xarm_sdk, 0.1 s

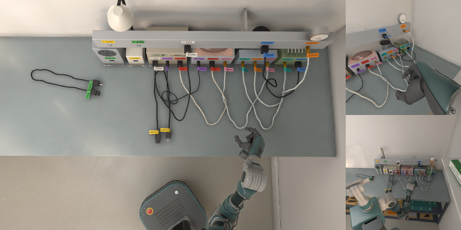R 271 -524 1039, 62 2 -79, 3 -100 0, 24, tips 15 20 124, 15 74 125, 6 44 74, -10 40 66, -21 39 60. Base. Camera 378 -245 2125, 11 -8 -99, -56 -83 0
arm.set_servo_cartesian([271.3, -524.3, 1039.3, 179.8, -38.2, 2.1])
arm.set_gripper_position(212)
arm.move_thumb(14.9, 19.9, 124.4)
arm.move_index(15.4, 73.9, 125.3)
arm.move_middle(5.8, 43.8, 74.5)
arm.move_ring(-9.9, 40.0, 65.8)
arm.move_little(-21.4, 38.9, 59.7)
base.move(0.0, 0.0, 0.0)

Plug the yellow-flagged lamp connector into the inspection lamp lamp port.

arm.set_servo_cartesian([273.9, -523.7, 1039.0, 179.7, -38.1, 2.1])
arm.set_gripper_position(209)
arm.move_thumb(15.2, 20.3, 124.4)
arm.move_index(15.3, 73.9, 125.3)
arm.move_middle(5.7, 43.7, 74.5)
arm.move_ring(-9.9, 39.9, 65.8)
arm.move_little(-21.6, 39.5, 58.9)
base.move(44.2, 18.5, 2.0)
